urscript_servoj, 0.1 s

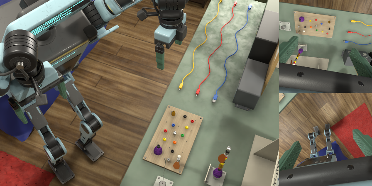R joints 169 28 -94 79 131 -115 59, 439 -164 407, 0 0 -100, 0 -100 0, 110. L joints 170 34 -106 76 -56 110 -119, 501 241 376, 6 1 -100, -32 95 -1, 110. Torso joints 358. Base. Camera 982 -297 1142, -45 38 -81, 66 75 -1
servoj([2.9477, 0.4908, -1.6413, 1.3773, 2.2778, -2.0100, 1.0231]) # right
rq_move(0) # right
servoj([2.9605, 0.5917, -1.8511, 1.3298, -0.9809, 1.9129, -2.0685]) # left
rq_move(0) # left
set_torso([0.358])
set_base([0.000, 0.000, 0.0000])

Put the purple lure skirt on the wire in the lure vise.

servoj([2.9578, 0.6260, -1.8504, 1.4428, -1.0303, 1.8342, -1.6662]) # left
